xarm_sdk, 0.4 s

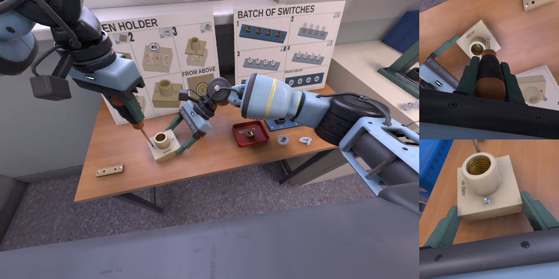R 495 72 26, -33 75 -57, 92 39 -1, 86. L 471 140 182, -1 -1 -100, 45 89 -1, 29. Camera 225 -9 424, 54 -7 -84, -13 -99 0
right.set_servo_cartesian([495.4, 72.2, 26.3, -179.2, -55.3, 112.6])
right.set_gripper_position(661)
left.set_servo_cartesian([470.9, 140.1, 182.1, -179.6, -0.1, 153.0])
left.set_gripper_position(223)

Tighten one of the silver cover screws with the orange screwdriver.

right.set_servo_cartesian([495.1, 72.4, 26.4, -179.3, -55.3, 112.7])
right.set_gripper_position(592)
left.set_servo_cartesian([469.6, 141.1, 186.6, -179.7, -0.2, 194.8])
left.set_gripper_position(9)
